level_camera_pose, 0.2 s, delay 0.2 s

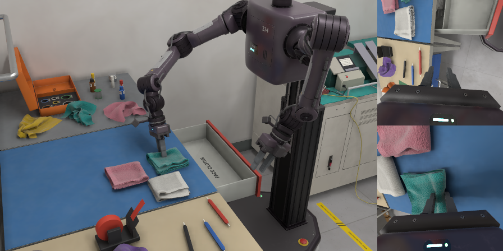R -111 943 1400, 15 94 -32, -38 35 85, 24. L 237 853 1178, -49 86 -13, 79 50 36, 32. Base. Camera 1744, 0 50 86, 100 1 0
R472736600515594468462535585024 L559713544451586487579550536032 B500500500

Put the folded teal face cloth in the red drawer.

R473736599519589458464546581009
